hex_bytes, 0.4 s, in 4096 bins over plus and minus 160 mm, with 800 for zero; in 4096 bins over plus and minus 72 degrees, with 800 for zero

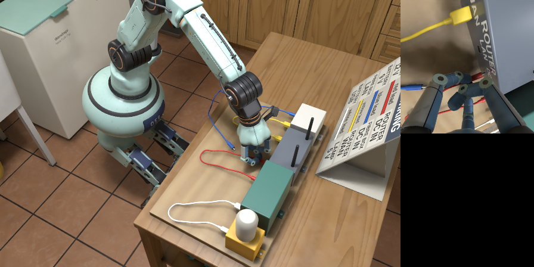R 145 918 685, 23 96 -13, 16 -17 -97, 8, tips 0 0 137, -17 -10 95, -12 10 138. Base. Camera 1825, -2 76 65, 100 3 0

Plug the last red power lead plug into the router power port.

82D81F7E679487E7FEF0C800800800800800800800800800800800800
